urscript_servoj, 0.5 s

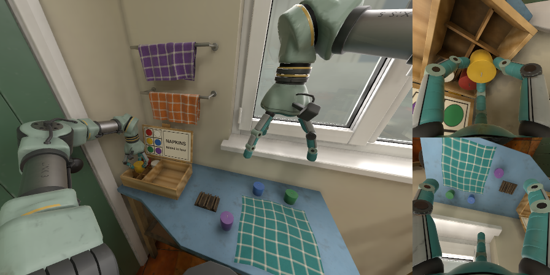R joints 128 -3 -94 64 -97 126 116, 446 81 368, 0 0 -100, 0 100 0, 142, tips 0 -82 147, 71 41 147, -71 41 147. L joints -37 105 18 71 -102 89 128, 383 683 76, 0 7 -100, -98 21 2, 44, tips 0 31 146, 26 -15 146, -25 -15 146. Torso joints 267. Base. Head 34 28. Camera 101 55 550, 73 49 -47, 56 -83 0
servoj([2.2397, -0.0538, -1.6365, 1.1230, -1.6949, 2.1972, 2.0170]) # right
rq_move(0) # right
set_thumb([0.000, -0.082, 0.147]) # right
set_index([0.071, 0.041, 0.147]) # right
set_middle([-0.071, 0.041, 0.147]) # right
servoj([-0.6504, 1.8271, 0.3200, 1.2311, -1.7799, 1.5520, 2.2369]) # left
rq_move(176) # left
set_thumb([0.000, 0.031, 0.146]) # left
set_index([0.026, -0.015, 0.146]) # left
set_middle([-0.025, -0.015, 0.146]) # left
set_torso([0.267])
set_base([0.000, 0.000, 0.0000])
set_head([0.5930, 0.4855])

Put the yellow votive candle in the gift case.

servoj([-0.6592, 1.8266, 0.3230, 1.2293, -1.7758, 1.5441, 2.2385]) # left
rq_move(200) # left
set_thumb([0.000, 0.029, 0.145]) # left
set_index([0.024, -0.014, 0.145]) # left
set_middle([-0.023, -0.014, 0.145]) # left
